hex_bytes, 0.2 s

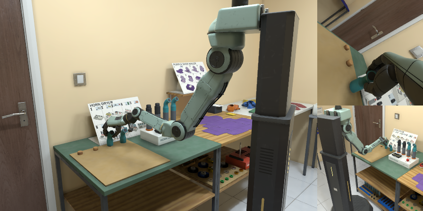R -320 494 1464, -35 84 42, -92 -39 1, 24, tips 19 34 148, 31 78 150, 7 77 150, -13 48 74. Base. Camera 584, 0 21 98, 100 2 0

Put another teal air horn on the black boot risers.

7C483D77C800800800EAD8008008008008008008008008008008077EB800800800
